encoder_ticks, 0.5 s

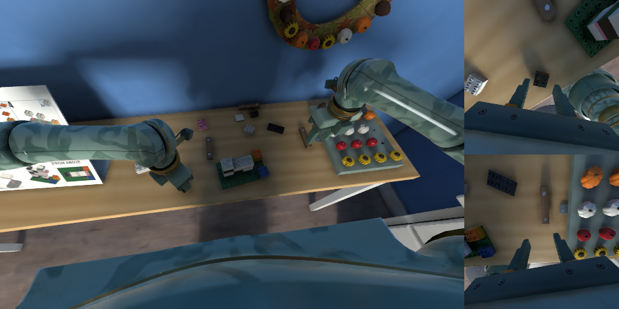R joints 48 62 -44 120 110 -121 81, 421 -313 93, 0 0 -100, 15 -99 0, 46. L joints 83 37 -98 129 98 -101 75, 350 119 58, 0 0 -100, -76 -64 1, 47. Torso joints 254. Base. Camera 166 -9 529, 47 -6 -88, -13 -99 0
2595,2748,1547,3418,3302,669,2965,46,2997,2470,930,3512,3167,894,2905,47,254,0,0,2048

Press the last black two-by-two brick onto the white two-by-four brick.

2593,2748,1546,3419,3299,671,2965,47,2976,2475,926,3502,3141,903,2884,47,254,0,0,2048
